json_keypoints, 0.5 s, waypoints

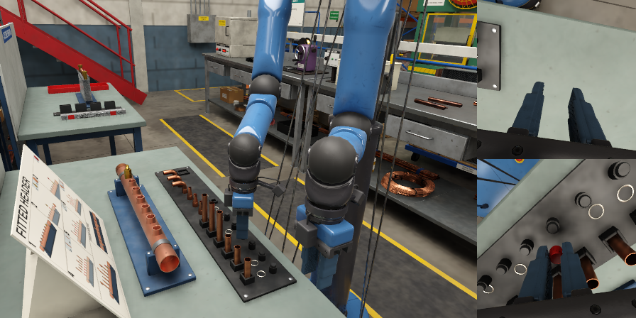R 348 179 47, 0 0 -100, 42 91 0, 16. L 321 457 128, 0 0 -100, -9 100 0, 32. Base. Camera 647 860 555, -36 -85 -38, -93 38 2
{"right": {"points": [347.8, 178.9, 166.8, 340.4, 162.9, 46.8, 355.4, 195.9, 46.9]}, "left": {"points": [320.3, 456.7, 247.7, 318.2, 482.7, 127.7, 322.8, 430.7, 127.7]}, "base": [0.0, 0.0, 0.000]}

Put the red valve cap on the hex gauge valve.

{"right": {"points": [380.6, 131.8, 254.0, 380.9, 122.3, 134.0, 380.4, 142.3, 134.0]}, "left": {"points": [320.0, 456.2, 247.9, 318.0, 482.3, 127.9, 322.6, 430.2, 127.9]}, "base": [0.3, -0.2, 0.000]}
